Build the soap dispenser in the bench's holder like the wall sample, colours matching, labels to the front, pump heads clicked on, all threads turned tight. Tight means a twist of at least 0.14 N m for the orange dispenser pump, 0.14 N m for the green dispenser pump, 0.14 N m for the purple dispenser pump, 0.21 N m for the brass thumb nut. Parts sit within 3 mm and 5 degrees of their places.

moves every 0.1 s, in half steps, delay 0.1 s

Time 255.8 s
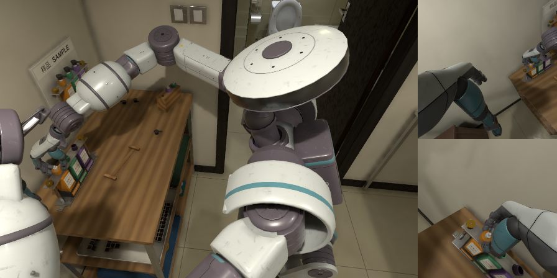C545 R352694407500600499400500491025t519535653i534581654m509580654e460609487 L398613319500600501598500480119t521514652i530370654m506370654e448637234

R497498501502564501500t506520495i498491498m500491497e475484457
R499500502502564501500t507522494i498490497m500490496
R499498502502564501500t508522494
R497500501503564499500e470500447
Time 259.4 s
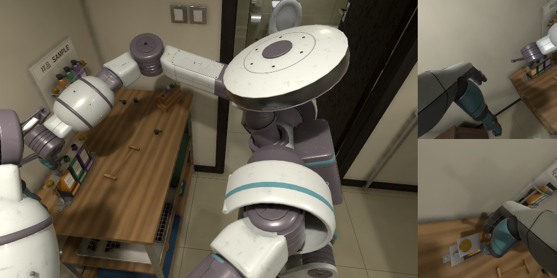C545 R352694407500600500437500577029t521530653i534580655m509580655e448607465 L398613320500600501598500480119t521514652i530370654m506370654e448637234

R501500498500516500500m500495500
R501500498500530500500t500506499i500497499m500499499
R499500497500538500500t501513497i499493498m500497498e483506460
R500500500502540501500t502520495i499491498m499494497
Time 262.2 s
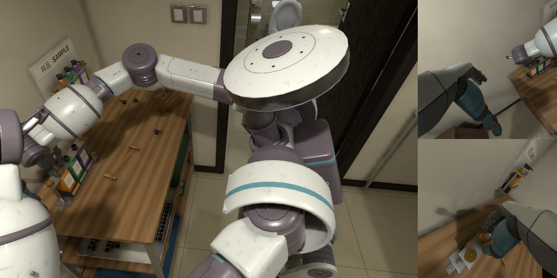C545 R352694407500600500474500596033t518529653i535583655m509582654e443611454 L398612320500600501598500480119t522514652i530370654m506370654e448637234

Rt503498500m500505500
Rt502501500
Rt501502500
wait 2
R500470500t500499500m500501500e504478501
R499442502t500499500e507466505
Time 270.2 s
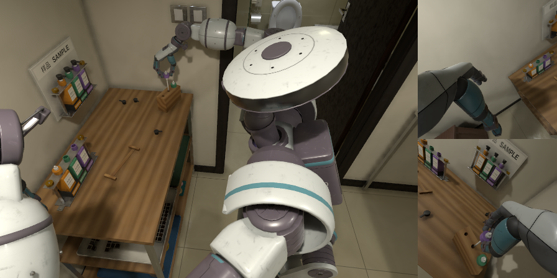C545 R443680563500600501400500494025t520534653i534580655m509579654e578628537 L398612320500600501598500480119t521514652i530370654m506370654e448637234

R474456465500496500500
R465464451
R455470437498494499500
R445478423498494499500
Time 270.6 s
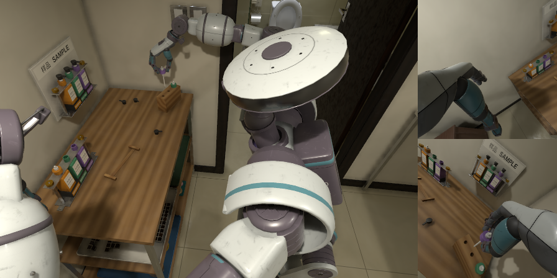C545 R439671556499600501400499492025t520534653i534580655m509579654e575626538 L398612320500600501598500480119t522514652i530370654m506370654e448637234

R438484412500492500500e450474508
R433486403500492500500e445468504 Le504496495
R431486403499492502500t503515496e439464503
R429488398497492501500t503517496i499489497m499493498 Le497508503
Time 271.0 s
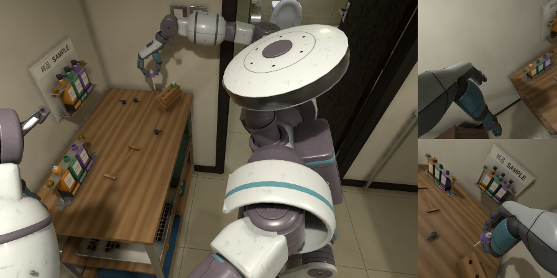C545 R427667540500600500401500487025t520534653i534580655m509579654e565622539 L398612320500600501598501480119t522514652i530370654m506370654e448636234

R425480396499492502500
R429490402500492500500
R429488402499492502500e426466492
R431488403497492501500
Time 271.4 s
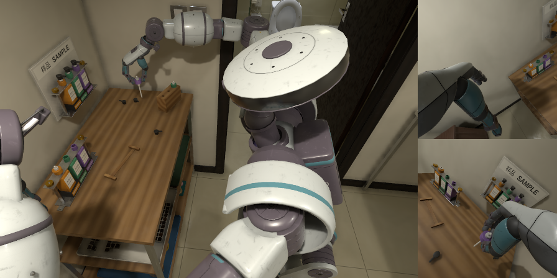C545 R413665520500600500402500482024t521534653i535580655m508579654e551615538 L398613320500600501598500480119t521514652i530370654m506370654e448637234

R431488403497492501500
R431488403500492500500
R429488402500492500500e415466478
R429488402499492502500e416464474
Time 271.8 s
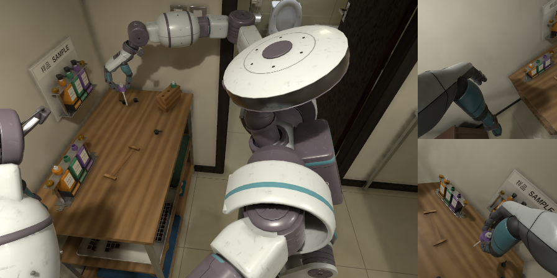C545 R399662500500600499403499476024t521534653i535580655m508579654e534609536 L398612320500600501598500480119t522514652i530370654m506370654e448637234

R429486402499492502500e415464469
R432486401499492502500
R432488401499492502500
R431488403499492502500e411478457
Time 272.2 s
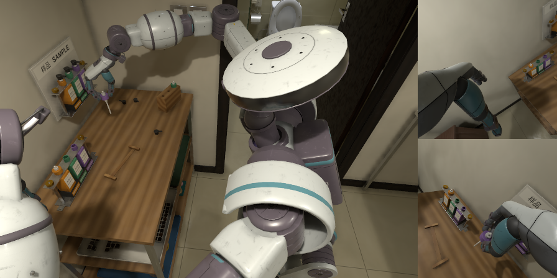C545 R383659478499600499405499470024t521534653i535580655m508579654e512601528 L398612320500600501598500480119t522514652i530370654m506370654e448637234

R431488403497492501500e413478453
R429486402499492502500e411476446
R432488405499492502500e415484446
R435492408499492502500e422490446
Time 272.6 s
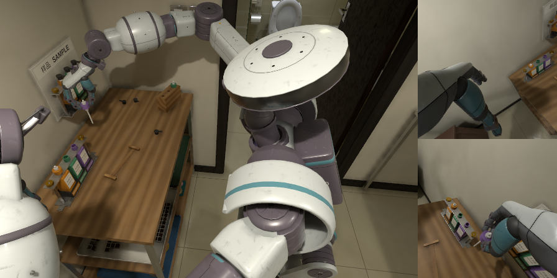C545 R371657461499600498406499465024t521534653i535580655m508579654e499597520 L398612320500600501598500480119t521514652i530370654m506370654e448637234

R444496420499494502500e429494449
R454508434500496500500e444498456
R466520454499496502500e457504467
R476530468e470510478
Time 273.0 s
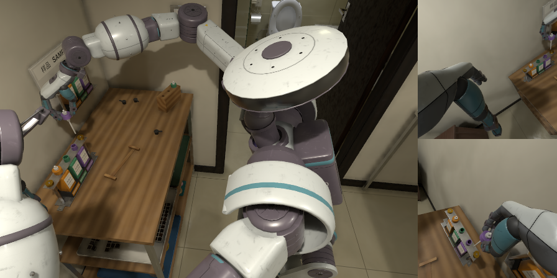C545 R360657444500600498408499461024t521534653i535580655m508579654e484596509 L398613319500600501598500480119t522514652i530370654m506370654e448637234

R488540481499498502500
R496542494
R500530500
hold
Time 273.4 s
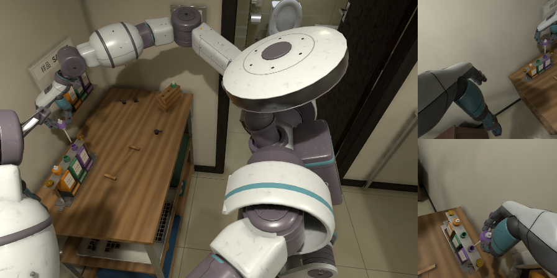C545 R356664439499600498409498460024t521534653i535580655m508579654e479599507 L398613319500600501598500480119t521514652i530370654m506370654e448637235

R501504498
R500500500
hold
hold
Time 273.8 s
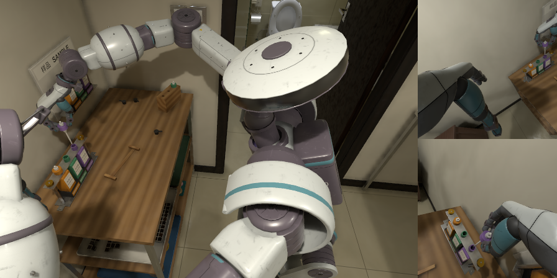C545 R356665439499600498408498460024t521534653i535580655m508579654e479600507 L398612320500600501598500480119t522514652i530370654m506370654e448637235

Rt503517496i497488497
R502506501501500498500
R503514503501500496500
R503532503501502496500
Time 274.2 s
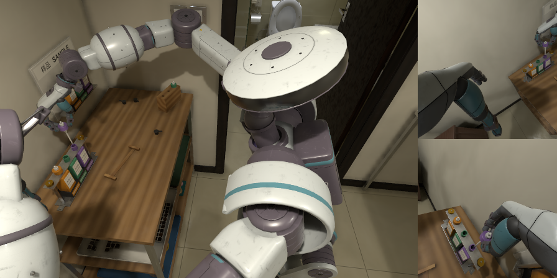C545 R356666440499600498408499460024t521534653i534580655m508578654e479600507 L398612320500600501598500480119t522514652i530370654m506370654e448637235

R501550503
R500564500e494520500
R500570500e489520496
R500566500
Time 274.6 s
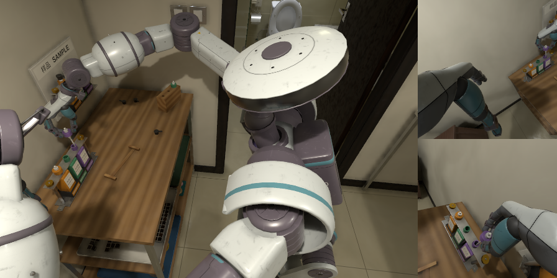C545 R357678440501600499408500461025t521534653i533580655m508578654e478604507 L398612320500600501598500480119t521514652i530370654m506370654e448637235

R500558500
R500542500
R500532500
R500518500
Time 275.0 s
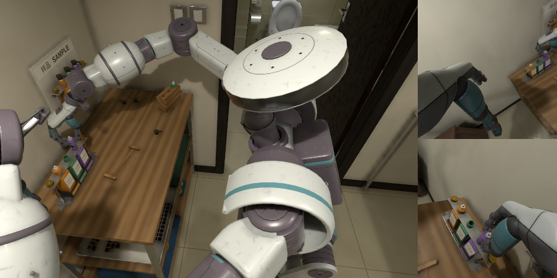C545 R357687440501600499408500461025t521534653i533580655m508578654e477608506 L398613320500600501598500480119t521514652i530370654m506370654e448637234

R500508500
hold
hold
R500510500
R498520499498498499500
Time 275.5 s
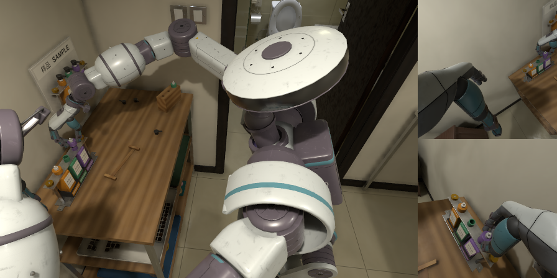C545 R356689440501600499408500461025t521534653i533580655m508578654e477609507 L398612320500600501598500480119t522514652i530370654m506370654e448637234

R498526499
R498522499e495504496
R500514500t502517496i498488496m501495498e497498497
hold
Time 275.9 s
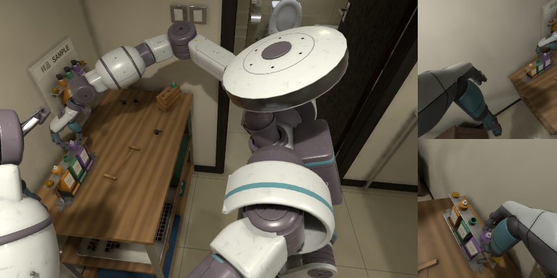C545 R356693440501600498408500460024t521534653i533580655m508578654e476611506 L398612320500600501598500480119t522514652i530370654m506370654e448637234

hold
hold
hold
Rt501509498i499494498m500498499
Rt500501500i500500501m500500501
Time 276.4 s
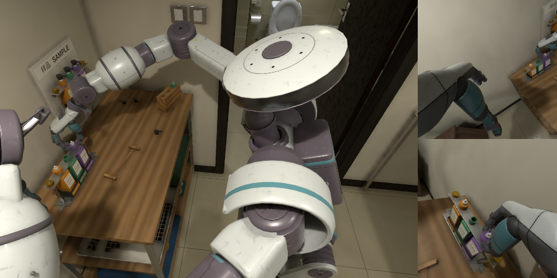C545 R356693440501600498408500460025t521534653i533579655m509578654e476611506 L398613320500600501598500480119t521514652i530370654m506370654e448637234

Rt500499500i500501500m500501500
hold
Rt500499499i500500499m500501499
Rt500499500i500501500m500501500
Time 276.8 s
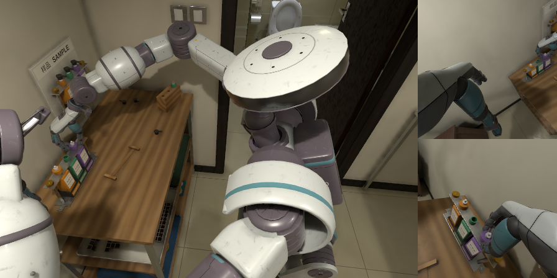C545 R356694440501600498408500460029t521532653i534581655m509580654e476611506 L398613320500600501598500480119t521514652i530370654m506370654e448637234

Rt500495500i500505500m500506500
Rt501493500i500509500m500510501
Rt501496500i500507500
Ri500503500m500504501
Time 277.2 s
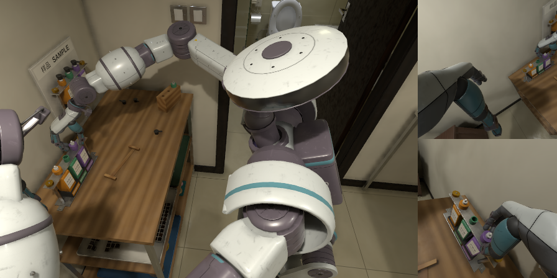C545 R356694440501600498408500460041t521526653i534588655m509587654e476611506 L398612320500600501598500480119t522514652i530370654m506370654e448637234

hold
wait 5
R497498497502500501500
R492496493504500501500
R487496483505500504500
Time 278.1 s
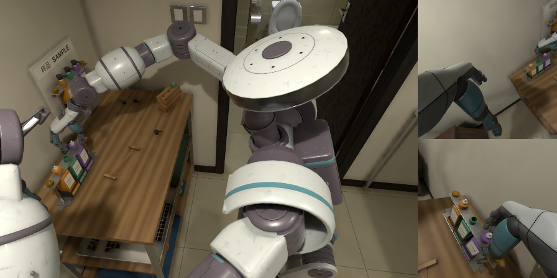C545 R356693440501600499408500460043t521526653i534589655m509590655e475611506 L398612320500600501598500480119t521514652i530370654m506370654e448637234

R486498469
R484500462502500501500
R479500465t500502500
R471500475t501506500
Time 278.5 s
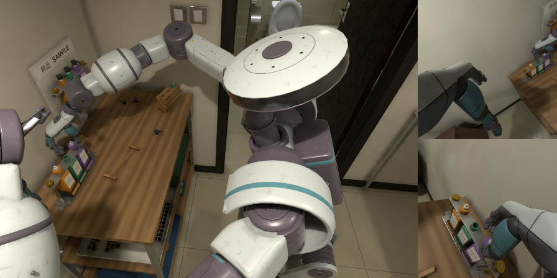C545 R353693434500600501408500460049t522520654i534589655m509590655e471610501 L398612320500600501598500480119t521514652i530370654m506370654e448637234

R464500487t500509500
R463500503t498510499e482508481
R466500517t495510499e488508487
R474500531t493506499e495508496
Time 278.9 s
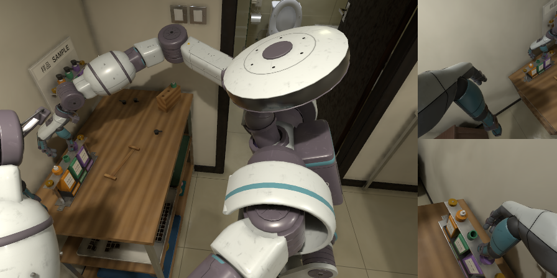C545 R347693431500600500408500460041t527528654i534589655m509590655e467611498 L398612319500600501598500480119t521514652i530370654m506370654e448637234

R488502540t492502499e505512508
R502504541t492497500e514504516
R517502536t494493500e520500522
R528502527t496490501
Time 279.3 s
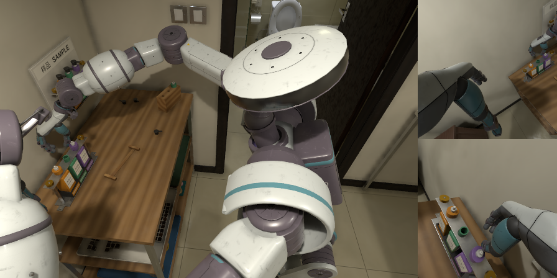C545 R345693438500600500408500460032t520537652i534589655m509590655e467613498 L398613320500600501598500480119t522514652i530370654m506370654e448637234

R537502516t499488501
R539502499t503487502
R533502484t505489502
R525500471t507493502
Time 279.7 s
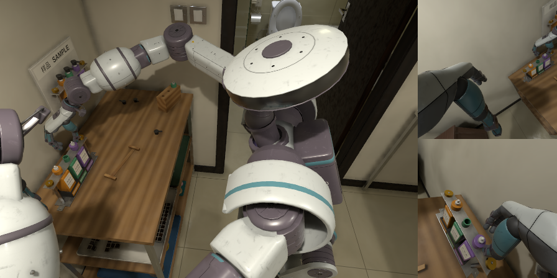C545 R352693440499600501408500460046t515523653i534589655m509590655e473611503 L398612320500600501598500480119t522514652i530370654m506370654e448637234

R513500464t507498501
R498500463t505502500e486490484
R483502464t504505500e477492475
R470500466t502507499
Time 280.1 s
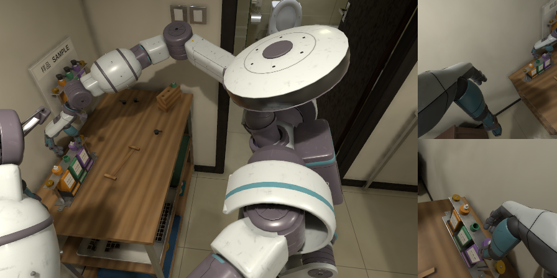C545 R353693434499600501408500460050t522519654i534589655m509589655e472610502 L398612319500600501598500480119t521514652i530370654m506370654e448637234

R458500470t501507499
R451500489t499506499
R448502520t498503500
R461500548t498501500
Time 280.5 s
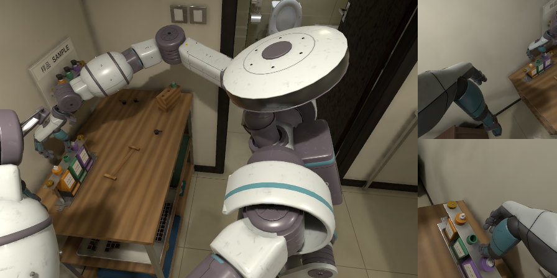C545 R343693430500600501408500460042t523527653i534589655m509590655e464613494 L398613319500600501598500480119t522514652i530370654m506370654e448637234

R487500565e513514517
R517500557t499499500e530500534
R544498537e538488541
R557500508e536480536
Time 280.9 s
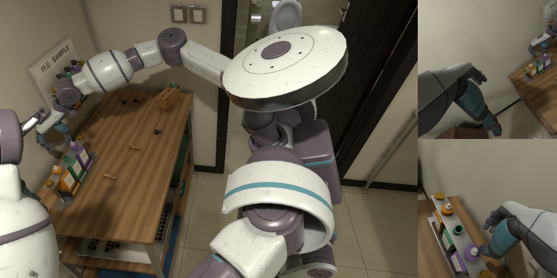C545 R343693441500600500408500460042t522527653i534589655m509590655e467614497 L398613320500600501598500480119t522514652i530370654m506370654e448637234

R553498487
R540502472
R524500458t506499501
R505502451t507502501
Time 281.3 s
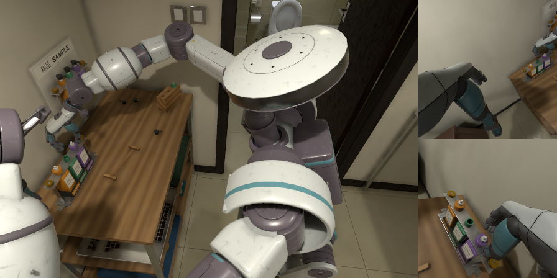C545 R353693439499600501408499460046t516523653i534589655m509589655e473611504 L398612320500600501598500480119t521514652i530370654m506370654e448637235

R487502453t508505500
R468502459t506509499
R455502467t503511499e462502459
R449502488t500507499
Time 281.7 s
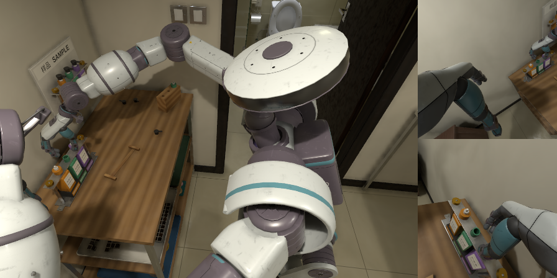C545 R350693431500600501408500460043t525526653i534589655m509589655e469611500 L398612319500600501598500480119t521514652i530370654m506370654e448637234

R449500518t497501500
R462500546t496498500
R487500565t497497500
R517500559e528502534
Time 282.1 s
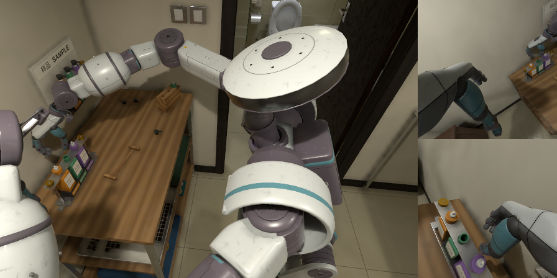C545 R341693435500600500408500460040t522528653i534589655m509589655e464614494 L398613319500600501598500480119t521514652i530370654m506370654e448637234

R542500537e540488542
R553498506e538482537
R553500487e528484527
R547500483t503498501e521482518
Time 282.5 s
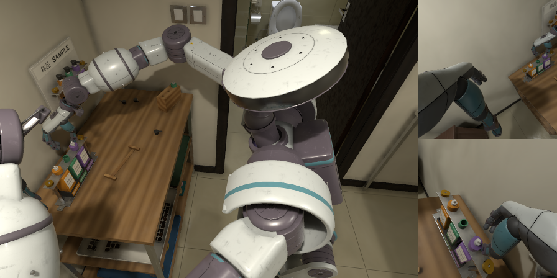C545 R349693442499600501408499460040t517529652i534589655m509589655e471613502 L398612320500600501598500480119t521514652i530370654m506370654e448637234

R543502486t506498501
R532500494t507500501
Rt503501500
Rt500501500
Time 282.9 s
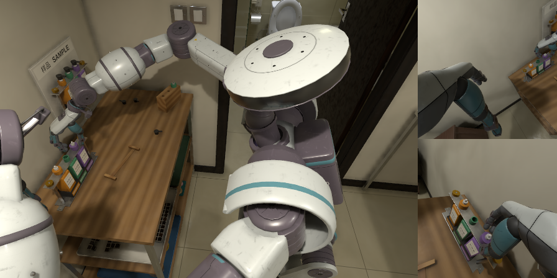C545 R356694440499600501408499460043t522526654i534589655m509589655e475611506 L398613319500600501598500480119t521514652i530370654m506370654e448637234

hold
R500502500
Rt499500500
hold
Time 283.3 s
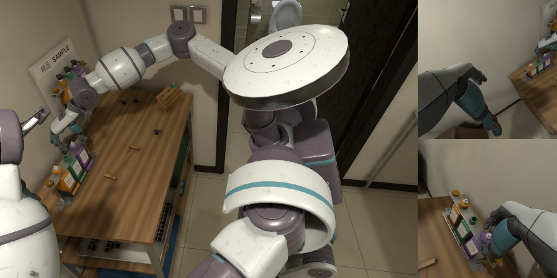C545 R356694440500600500408500460042t522527654i534589655m509589655e476611506 L398613320500600501598500480119t522514652i530370654m506370654e448637234

hold
R502500501
hold
hold
hold
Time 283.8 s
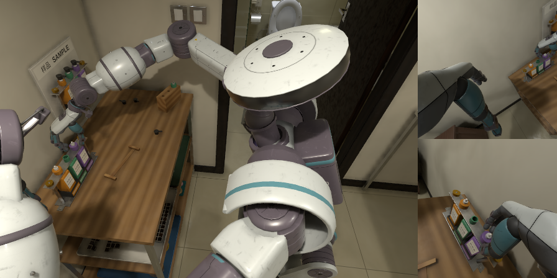C545 R357694440500600501408500460042t522527653i534589655m509589655e476610506 L398613320500600501598500480119t522514652i530370654m506370654e448637234

R498500499t500502500i500498500m500498500
Rt500506500i500494500m500494500
hold
Rt500505500i500494500m500494500
R499500502t500505500i500494500m500494500
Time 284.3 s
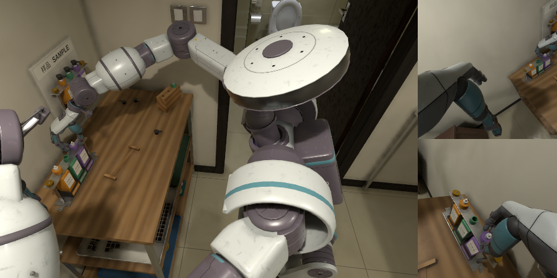C545 R356694440500600501408500460032t522532654i534584655m509584655e476611506 L398613320500600501598500480119t521514652i530370654m506370654e448637234

Rt500505500i500494500m500494500
Rt500501499i500499499m500499499
R500502500500504500500t500509497i499496498m500496497
R500502500500522500500t501519494i499492497m499492496e500496500
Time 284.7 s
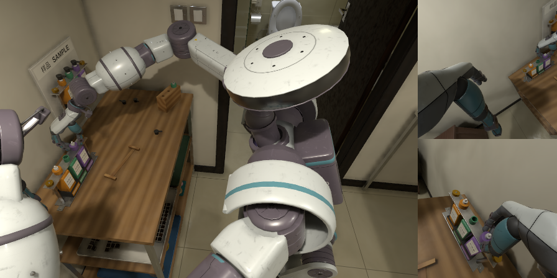C545 R356694440500600500408500460028t522532654i534581655m509581655e476611506 L398612319500600501598500480119t521514652i530370654m506370654e448637234

R500500500500544500500t502524493i498489497m499489496e497494497
R500500500500558500500
R497496501502562501500i498489497
R499500502502562501500
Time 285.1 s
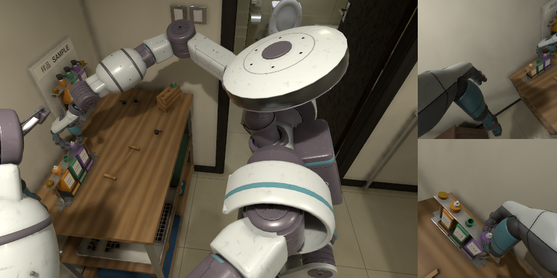C545 R356694440500600500401500489024t520535652i534580654m509581654e475610505 L398612319500600501598500480119t521514652i530370654m506370654e448637234

R499498502502564501500t505522494
R499498502502564501500e471490468
R499498502503564499500
R499498502503564499500t508522494e461488454
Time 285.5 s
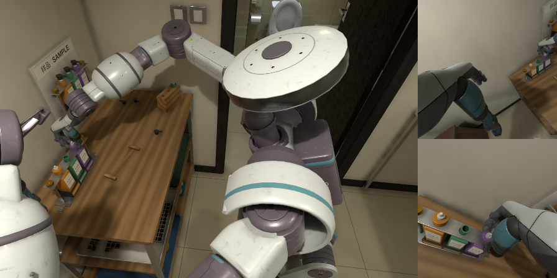C545 R356694440500600500405500531024t518535652i534579654m509580654e471608501 L398613319500600501598500480119t522514652i530370654m506370654e448637234

R499498502502564501500
R500498500502562501500e459494449
R500498500503560499500t510522494
R498498499501542498500
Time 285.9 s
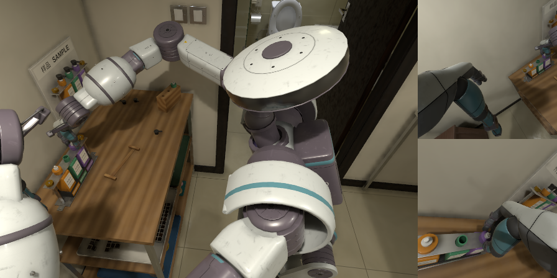C545 R356694440500600500426500568022t516536652i534580654m508576653e464607493 L398613320500600501598500480119t521514652i530370654m506370654e448637234

Rt512522494i497487496m500496498
R497498497500504500500
Rt514522494m500498499
hold
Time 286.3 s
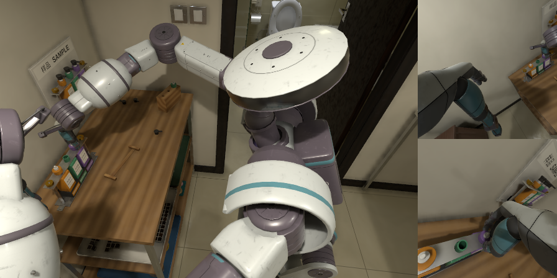C545 R357694441500600501436500577021t516536652i534580654m509575652e461607489 L398612320500600501598500480119t521514652i530370654m506370654e448637234

Rt508512497i499492498m500498499
Rt501501500i500499500m500499500
Rt500499500i500501500m500501500
hold
Rt501500500i500501500m500501500
Rt502500500i500501500m500501500
